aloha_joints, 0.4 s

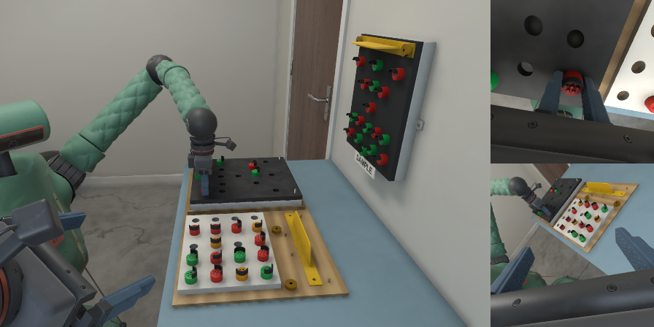R joints 64 101 -25 104 153 -77 -15, 491 -568 311, 43 81 -40, 73 -57 -37, 110. L joints 135 31 -111 116 -54 79 -106, 589 17 70, 1 0 -100, -1 -100 0, 26. Torso joints 271. Base. Camera 617 -887 561, 9 91 -41, 99 -10 1
[2.354, 0.537, -1.935, 2.022, -0.947, 1.373, -1.853, 0.24, 1.121, 1.760, -0.431, 1.816, 2.677, -1.343, -0.268, 1.00, 0.271, 0.000, 0.000, 0.000]

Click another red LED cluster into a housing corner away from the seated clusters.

[2.347, 0.536, -1.938, 2.026, -0.952, 1.369, -1.851, 0.13, 1.117, 1.751, -0.419, 1.811, 2.670, -1.349, -0.259, 1.00, 0.269, 0.000, 0.000, 0.000]
